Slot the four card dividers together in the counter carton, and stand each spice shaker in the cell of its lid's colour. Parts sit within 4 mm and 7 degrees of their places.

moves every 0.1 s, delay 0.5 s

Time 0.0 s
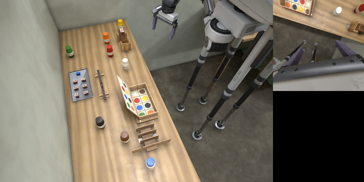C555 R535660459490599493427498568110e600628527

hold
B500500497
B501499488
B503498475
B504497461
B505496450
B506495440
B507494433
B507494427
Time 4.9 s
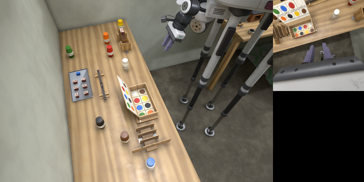C555 R537665432462592492476499597027e535608527

R494522446498499504500e489528444
R494523446498499504500e496522448
R493523446499499504500
R493523445499499504500
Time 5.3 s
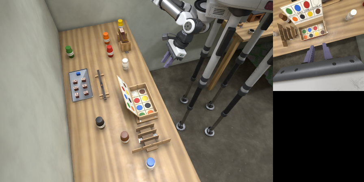C555 R535674409457590490475499597027e518618499

R493523446498499503500
R493524446498499503500
R493524446499499504500
R493524445499499504500
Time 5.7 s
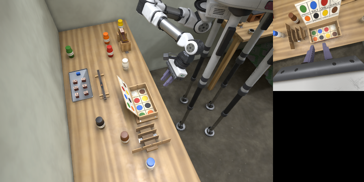C555 R533683387452587488474499596027e513629474

R493525446498499504500
R492526448498499504500
R491528453499499503500
R490530458499499503500
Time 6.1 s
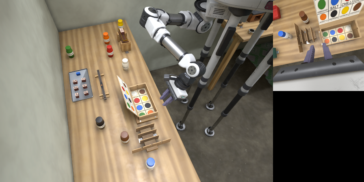C555 R531692364448584486473500596027e517634454

R488531466499499503500
R488531474499499502500
R489527483
R491522491
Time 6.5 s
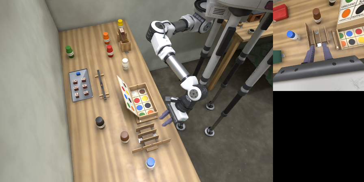C555 R529702342444581484472500596027e525641436

R494512497
hold
hold
hold
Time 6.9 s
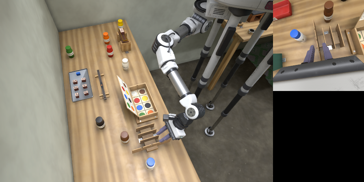C555 R526713329442579482471500596027e533651425

R493506498500500501500
R488512496501500502500
R487516496
R489514496500500501472
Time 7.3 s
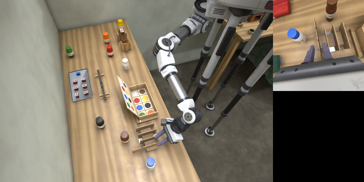C555 R524718327441579482470500595027e534654423

R491512498
R493511498500500500500
hold
R499503499
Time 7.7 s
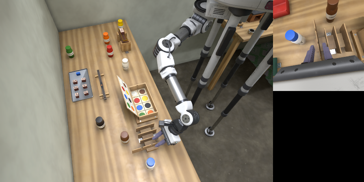C555 R521722326440578483470499595027e534656423

R500500500
hold
hold
hold
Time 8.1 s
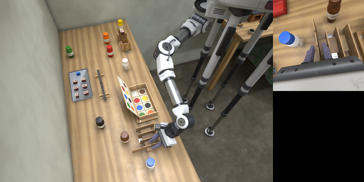C555 R517727325440578483471499596024e535659422

R500491501
R499480502500499500500
R498468507500495500500
R497463513500491500500
R496466519500487500500
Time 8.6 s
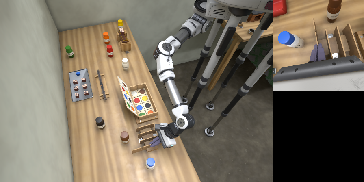C555 R517727325440578482470499596002e535660422

R496475524500484500500
R496484527500482500500
R496491528499481500500
R496496528499481500500
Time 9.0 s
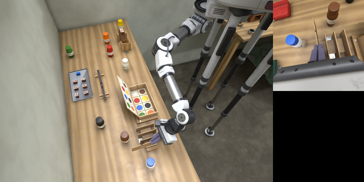C555 R517718327441578480466499594002e533655424

R495497527500481500500
R496498527500481499500
R496498527500481499500
R496498528500481500500
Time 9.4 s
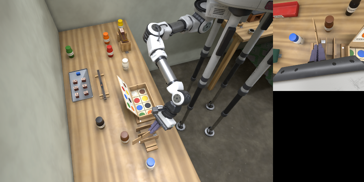C555 R515708337447578467445498584002e522646440

R496498528500481500500e492494544
R497498528500481500500
R497498528500481500500
R496498528499481500500
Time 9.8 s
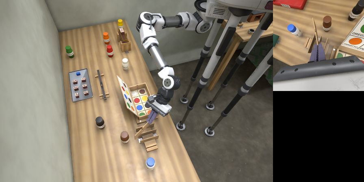C555 R513707348459578453424499565002e513644459

R496498528499481500500
R496498529500481500500
R497498529500481500500
R496498529500481500500
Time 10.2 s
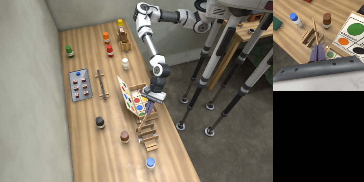C555 R512707360473578444409499542002e509642478

R497499529500481500500
R497500529500481500500
R496502529500482500500
R496505526500483501500
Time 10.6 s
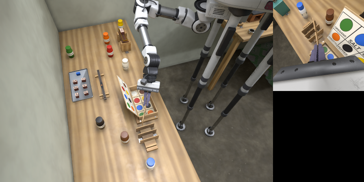C555 R510706372489578439401499516002e508642495

R497509522500485501500
R498512515501490500500
R499514509501494500500
R499510504
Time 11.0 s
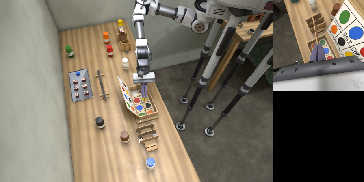C555 R509706384506578438401500490002e510648510

hold
R500500500
hold
hold
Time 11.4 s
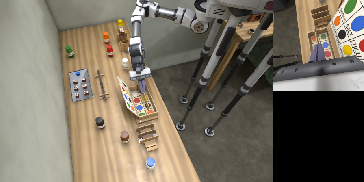C555 R508710393518578440404500472002e511658517

hold
R499504499
R499508498501500501500
R499511498
R499512499501500501500
R499513500
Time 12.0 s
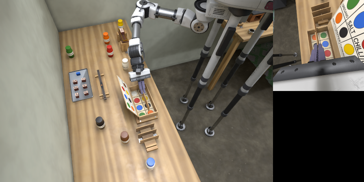C555 R508712393518579441404500471002e511659518

R500514500
R500516499
R500518500
R499518500
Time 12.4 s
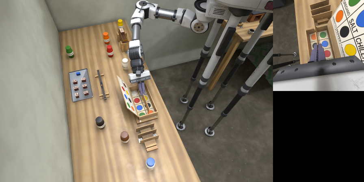C555 R508715393518579442404499470002e510660517

R499518500
R500515499
R500511500
R500507500
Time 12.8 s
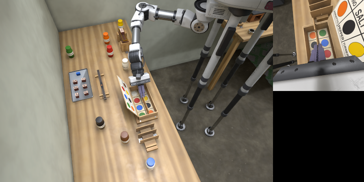C555 R508721392517580442405499470002e510663516

R500504500500500500516
hold
hold
hold
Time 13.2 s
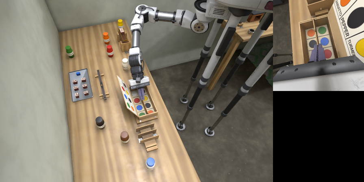C555 R507728392517580442404499470002e510666515

hold
hold
hold
hold
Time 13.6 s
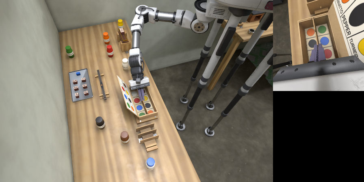C555 R507729393517580442404499470002e510667515

R500491503
R499482505
R499476503499502500500
R501476498499506500510
R503479490499511499500
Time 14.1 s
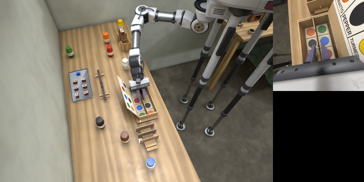C555 R507730393517580442405499470018e510667515

R506485484498516499500
R507490481497518499500
R507493481496519499500
R507495480496520499500
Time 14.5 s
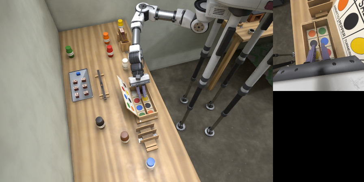C555 R507722394516579441404499472018e511664517

R507496481497520500500
R506495481497520500500
R506494481497520500500
R505495482497520501500
